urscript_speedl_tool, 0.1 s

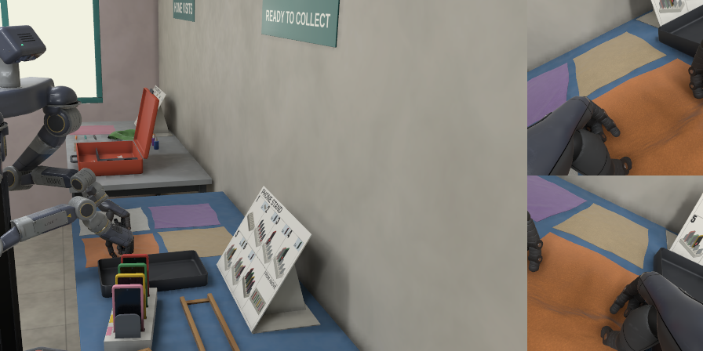R -437 805 1773, -7 96 26, 96 0 28, 11, tips 16 26 124, 16 61 124, 7 43 73, -10 40 65, -22 39 59. L -479 805 1921, 7 96 -27, -96 0 -27, 21, tips 15 -18 125, 16 -64 125, 6 -44 74, -10 -40 66, -22 -39 60. Base. Camera 820, 1 28 96, 100 -4 0

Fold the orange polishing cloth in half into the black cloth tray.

speedl(in_tool([-0.001, 0.003, 0.001, 0.00, 0.00, 0.00]), a=5) # right
rq_move(255) # right
set_thumb([0.003, 0.023, -0.004]) # right
set_index([0.004, -0.019, -0.007]) # right
set_middle([0.000, 0.000, 0.000]) # right
set_ring([0.000, 0.000, 0.000]) # right
set_little([0.000, 0.000, 0.000]) # right
speedl(in_tool([0.000, -0.004, 0.002, 0.00, 0.00, 0.00]), a=5) # left
rq_move(255) # left
set_thumb([0.005, -0.074, -0.034]) # left
set_index([0.012, 0.070, -0.039]) # left
set_middle([0.000, 0.000, 0.000]) # left
set_ring([0.000, 0.000, 0.000]) # left
set_little([0.000, 0.000, 0.000]) # left
set_base([0.000, 0.000, 0.00])
